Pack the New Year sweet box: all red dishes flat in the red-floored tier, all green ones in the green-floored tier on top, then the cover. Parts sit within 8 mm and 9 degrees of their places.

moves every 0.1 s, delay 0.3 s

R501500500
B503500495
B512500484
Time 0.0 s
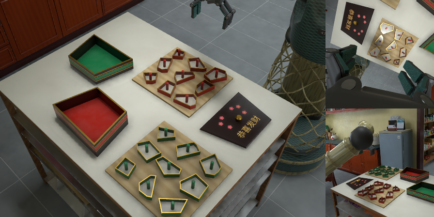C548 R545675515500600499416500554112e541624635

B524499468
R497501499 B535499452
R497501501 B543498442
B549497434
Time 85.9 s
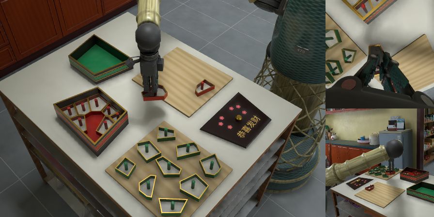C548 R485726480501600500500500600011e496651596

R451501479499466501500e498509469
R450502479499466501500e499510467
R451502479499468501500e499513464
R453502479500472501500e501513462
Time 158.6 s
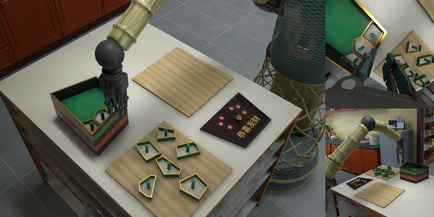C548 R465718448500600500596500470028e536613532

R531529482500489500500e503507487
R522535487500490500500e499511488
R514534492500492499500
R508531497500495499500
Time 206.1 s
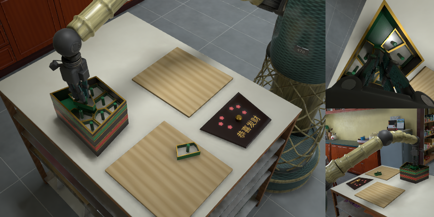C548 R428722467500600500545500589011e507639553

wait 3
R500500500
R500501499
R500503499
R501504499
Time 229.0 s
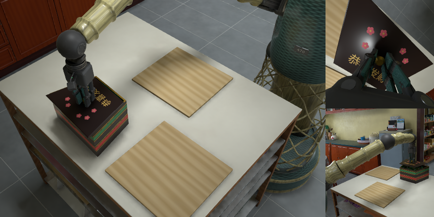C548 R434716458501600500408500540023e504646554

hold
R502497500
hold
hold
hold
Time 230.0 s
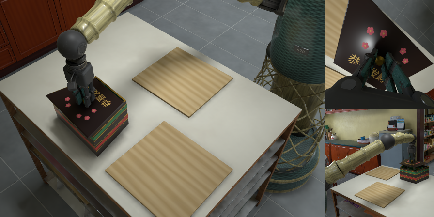C548 R434716458500600500408500540023e504645556

R502505511
R502506505
R501505501
R501504500
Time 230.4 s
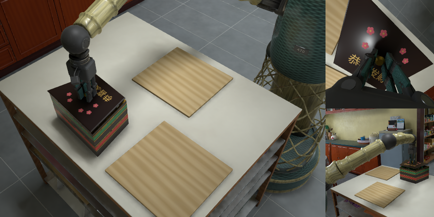C548 R435717465498600499408499538023e502644565

R501503500
R501503500
R501502500
R501501500
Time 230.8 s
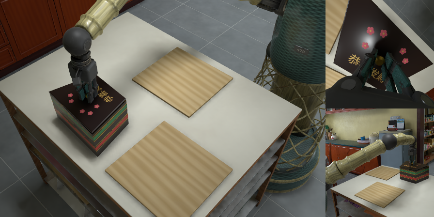C548 R435719466498600499408499538023e502644565

hold
hold
hold
R501499500
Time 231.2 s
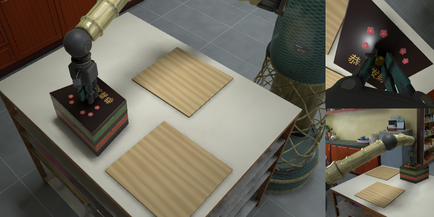C548 R435721466498600499408499538023e501645565

R501500500
hold
R501501500
hold
R501499500
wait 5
R501499500500500500517
hold
hold
hold
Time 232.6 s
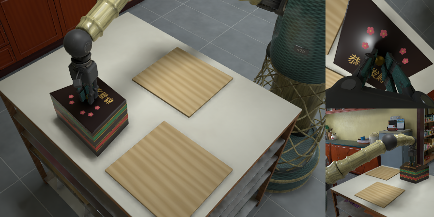C548 R435721466498600499408499538023e501645565

R500497499500500500540
R500488499500500500540
R501477500500500500540
R503463501500500500536
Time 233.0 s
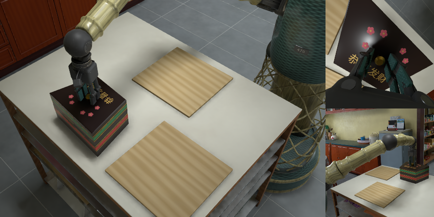C548 R435721466498600499408499538052e501645565

R505453502
R508451503501500499500e507484503
R511456506
R516472511
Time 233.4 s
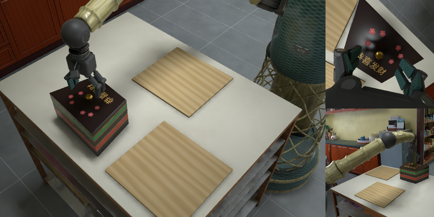C548 R436707467499600499408499538111e504639566

R521486514
R519495512
R513498508500500499500
R506501503
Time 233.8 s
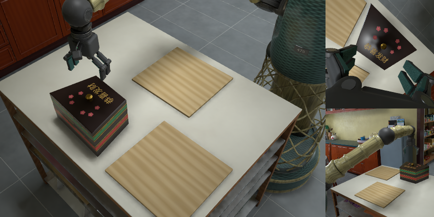C548 R442694471499600500408499538112e506632573

R502500501
hold
hold
hold
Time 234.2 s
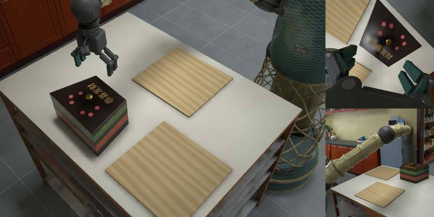C548 R445694473500600500408500538112e506631577

hold
hold
hold
hold
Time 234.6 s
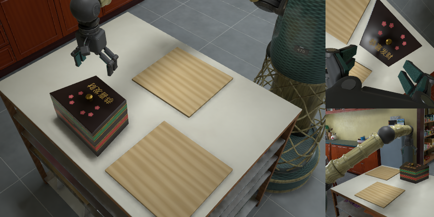C548 R445694473500600500408500538112e506631577

hold
hold
hold
hold
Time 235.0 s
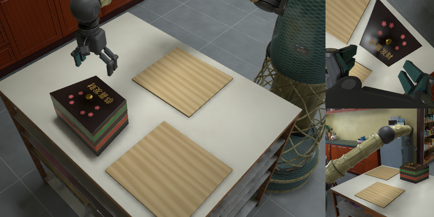C548 R445694473500600500408500538112e506631576

done
